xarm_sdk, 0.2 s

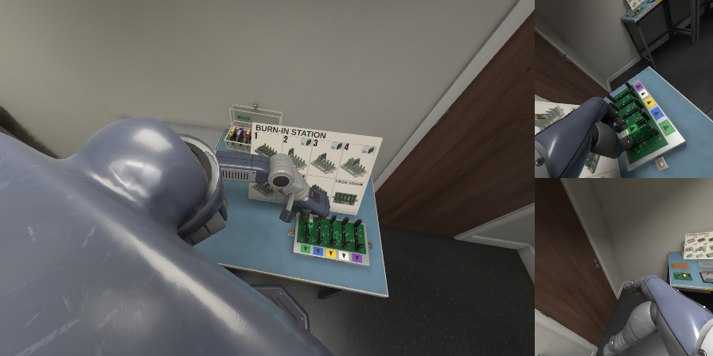R 406 -412 586, 58 48 -66, 61 -79 -4, 96, tips 15 -12 123, 21 106 124, 4 106 125, -13 107 122, -28 104 102. L 361 133 109, -4 -3 -100, -60 80 0, 2, tips 15 -34 125, 16 -58 126, 7 -45 62, -10 -43 56, -22 -42 50. Base. Head 45 56. Camera 82 50 722, 40 40 -83, 71 -70 0
right.set_servo_cartesian([406.4, -412.4, 586.4, -176.2, -48.2, 34.5])
right.set_gripper_position(850)
right.move_thumb(14.9, -11.9, 123.1)
right.move_index(21.1, 105.6, 124.2)
right.move_middle(3.9, 106.2, 125.3)
right.move_ring(-12.6, 106.7, 121.6)
right.move_little(-28.2, 104.3, 102.2)
left.set_servo_cartesian([361.5, 133.5, 109.1, 179.8, -2.7, -143.4])
left.set_gripper_position(22)
left.move_thumb(14.9, -34.1, 124.5)
left.move_index(15.8, -57.9, 125.5)
left.move_middle(6.6, -45.3, 62.4)
left.move_ring(-9.9, -43.4, 55.7)
left.move_little(-21.8, -41.6, 50.4)
base.move(0.0, 0.0, 0.0)
head.move(45.3, 55.7)

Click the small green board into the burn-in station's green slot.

right.set_servo_cartesian([406.5, -412.4, 586.4, -176.3, -48.2, 34.6])
left.set_servo_cartesian([361.8, 133.6, 109.5, 179.7, -2.6, -143.4])
left.set_gripper_position(0)
left.move_thumb(15.8, -47.5, 120.6)
left.move_index(17.6, -45.8, 121.3)
left.move_ring(-10.0, -43.6, 55.5)
left.move_little(-21.1, -40.8, 51.1)
head.move(45.2, 55.7)
